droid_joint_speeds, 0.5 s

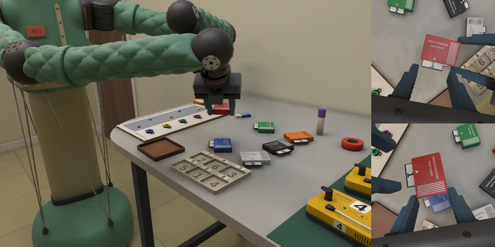R joints 73 -14 -64 41 -89 94 -87, 847 355 916, -42 38 -82, 67 74 0, 49. L joints 67 55 -66 110 61 -102 96, 781 358 960, 21 23 -95, 75 -67 0, 48. Torso joints 657. Camera 1453 -57 1141, -84 42 -33, 46 88 -5

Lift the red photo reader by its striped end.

[0.00, 0.01, 0.00, 0.02, 0.00, 0.00, 0.01, 0.68, 0.00, 0.00, 0.00, 0.00, 0.00, 0.00, 0.00, 0.57, 0.000]
